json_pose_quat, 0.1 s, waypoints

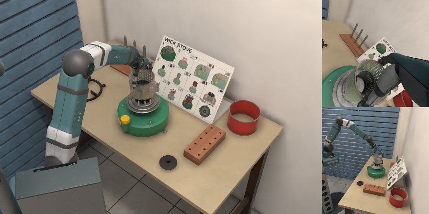R 526 -373 264, 0 0 -100, 77 -64 0, 96, tips 15 -20 119, 22 111 121, 4 109 124. Base. Camera -827 -122 1427, 69 -17 -70, -24 -97 0
{"arm": {"position": [0.526, -0.373, 0.264], "rotation": [0.001, -0.906, -0.423, 0.002], "gripper": 0.096, "thumb": [0.015, -0.020, 0.119], "index": [0.022, 0.111, 0.121], "middle": [0.004, 0.109, 0.124]}, "base": [0.000, 0.000, 0.000]}

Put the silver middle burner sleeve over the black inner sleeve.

{"arm": {"position": [0.526, -0.373, 0.223], "rotation": [0.000, -0.908, -0.420, 0.003], "thumb": [0.014, -0.014, 0.121], "index": [0.021, 0.102, 0.124], "middle": [0.004, 0.103, 0.125]}, "base": [0.000, 0.000, -0.001]}
